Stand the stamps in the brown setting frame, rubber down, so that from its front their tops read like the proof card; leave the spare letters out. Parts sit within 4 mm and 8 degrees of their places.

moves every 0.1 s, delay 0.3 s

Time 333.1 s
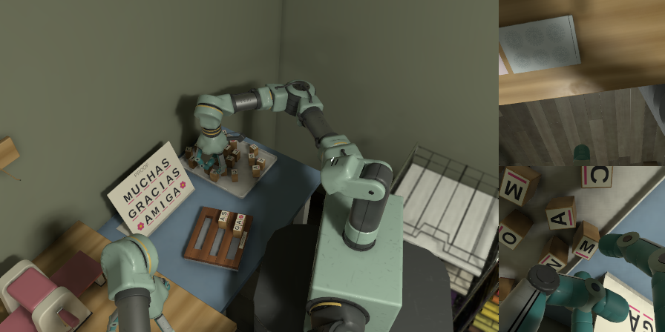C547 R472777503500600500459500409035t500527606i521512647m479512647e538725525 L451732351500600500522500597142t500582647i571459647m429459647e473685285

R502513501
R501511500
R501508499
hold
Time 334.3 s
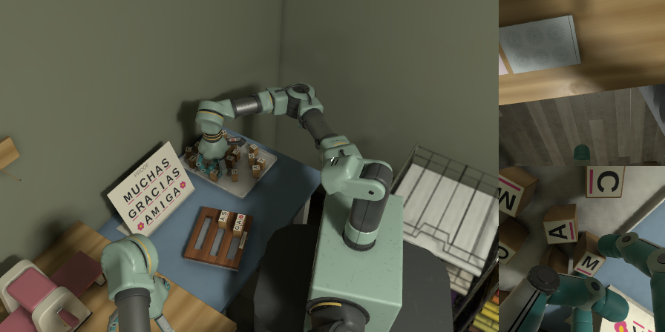C547 R472783503500600500461500408032t500527606i520511647m480511647e539728525 L451732351500600500522500597142t500582647i571459647m429459647e473685285

Ri493499498m508498498
Ri492499497m510498497
Ri491499496m511499497
Ri489499496m511499496
hold
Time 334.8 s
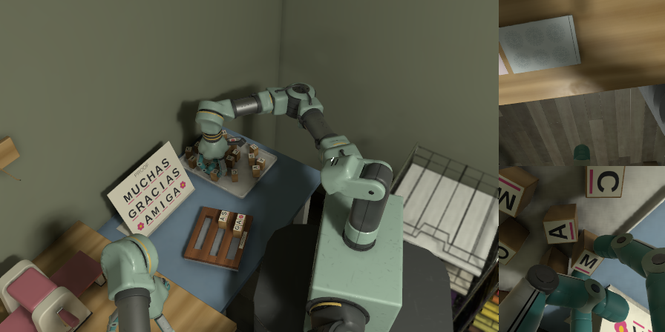C547 R472783503500600500461500408029t500527606i518509647m482509647e539728525 L450732351500600500522500597142t500582647i571459647m429459647e473685285

hold
R501492499
R501484499
R500473499
R501465499
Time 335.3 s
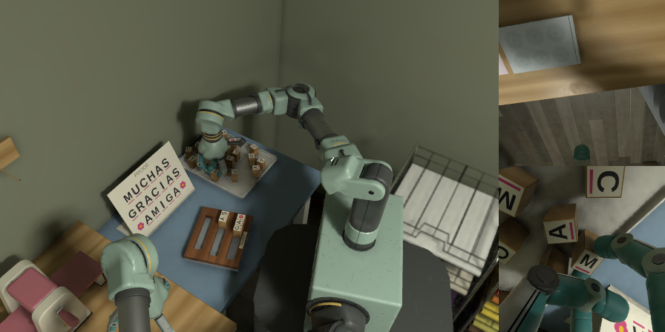C547 R472783503500600500461500408029t500527606i518509647m483509647e539728525 L451732351500600500522500597142t500582647i571459647m429459647e473685285

R500462496500496500500
R499464493500490500500
R497473486500479500500
R496483479500470500500
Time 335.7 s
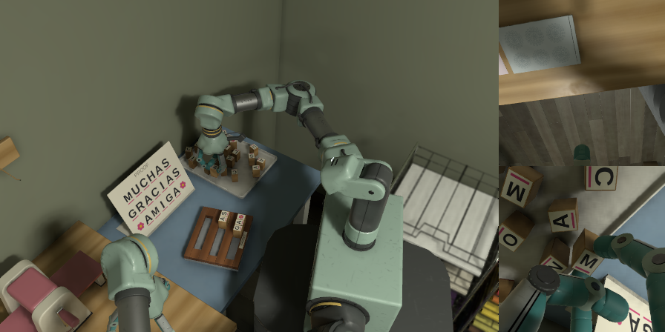C547 R472776503500600500461500408029t500527606i518509647m483509647e538725525 L451732351500600500522500597142t500582647i571459647m429459647e473685285

R494492471500460500500
R493496466500453500500e481489492
R492498463500449500500
R492498461500447500500
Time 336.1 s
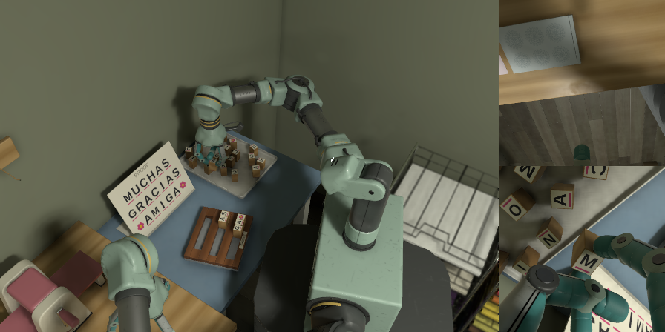C547 R471767500500600500479500402029t500527606i518509647m483509647e536720524 L451732351500600500522500597142t500582647i571459647m429459647e473685285

R493498460500446500500
R493499460500446500500
R493499459500446500500
R494499458499446500500
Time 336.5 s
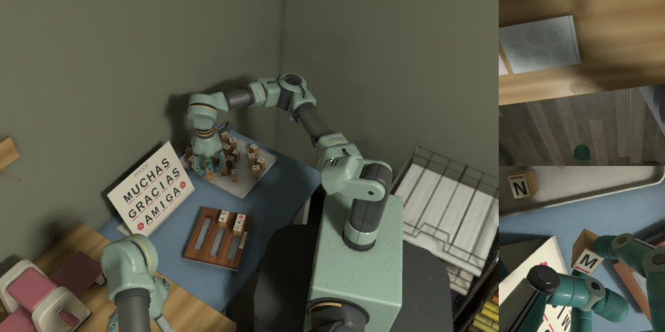C547 R468766489500600500533500406029t500527606i518509647m483509647e530717522 L450732351500600500522500597142t500582647i571459647m429459647e473685285

R495499458499446500500
R495498457499446501500
R496498457500446501500
R496498457500446501500
